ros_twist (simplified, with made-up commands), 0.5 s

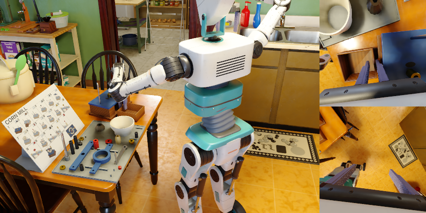R 364 -355 1215, 0 0 -100, 0 -100 0, 128. L 533 294 813, 0 0 -100, 81 58 0, 24. Base. Camera -1011 911 1732, 76 -43 -49, -51 -86 -3

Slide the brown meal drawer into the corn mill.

right_twist: {linear: {x: 0.000, y: 0.000, z: 0.000}, angular: {x: 0.00, y: 0.00, z: 0.00}}
right_gripper: {position: 0.128}
left_twist: {linear: {x: 0.000, y: 0.000, z: -0.001}, angular: {x: 0.00, y: 0.00, z: 0.00}}
left_gripper: {position: 0.003}
cmd_vel: {linear: {x: 0.000, y: 0.000}, angular: {z: 0.000}}
